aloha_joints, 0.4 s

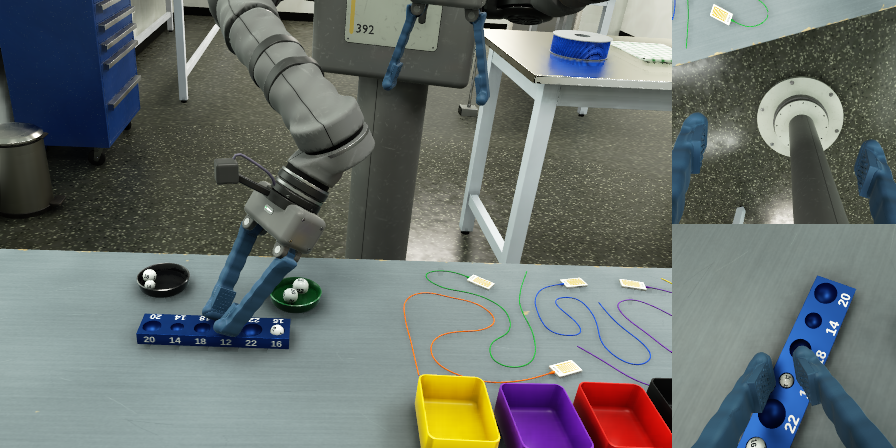R joints 90 -5 -119 45 -130 86 -105, 750 -70 36, 43 -38 -82, -67 -74 0, 17. L joints 111 38 -90 120 -106 113 -142, 399 118 245, 0 0 -100, -13 -99 0, 124. Camera 1300 179 480, -86 -19 -47, -24 97 6
[1.942, 0.665, -1.573, 2.096, -1.856, 1.980, -2.480, 1.00, 1.574, -0.086, -2.074, 0.781, -2.274, 1.505, -1.834, 0.14]

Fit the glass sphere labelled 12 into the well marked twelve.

[1.942, 0.665, -1.573, 2.096, -1.856, 1.980, -2.480, 1.00, 1.645, -0.048, -2.073, 0.882, -2.264, 1.548, -1.824, 0.46]
